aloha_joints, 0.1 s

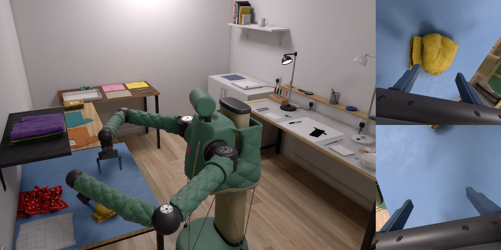R joints 87 56 -80 125 98 -80 -16, 630 -156 106, 2 31 -95, 100 -9 -1, 110. L joints 89 38 -86 95 117 -101 -12, 738 116 96, -45 -14 -88, -84 -26 47, 74. Torso joints 463. Base. Camera 838 1439 1065, -38 -84 -40, -91 41 0
[1.561, 0.659, -1.492, 1.656, 2.046, -1.758, -0.210, 0.68, 1.521, 0.970, -1.390, 2.176, 1.714, -1.399, -0.278, 1.00, 0.463, 0.000, 0.000, 0.000]

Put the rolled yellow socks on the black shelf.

[1.586, 0.684, -1.511, 1.733, 1.965, -1.705, -0.183, 0.75, 1.515, 0.966, -1.388, 2.168, 1.713, -1.391, -0.292, 1.00, 0.464, 0.000, 0.000, 0.000]
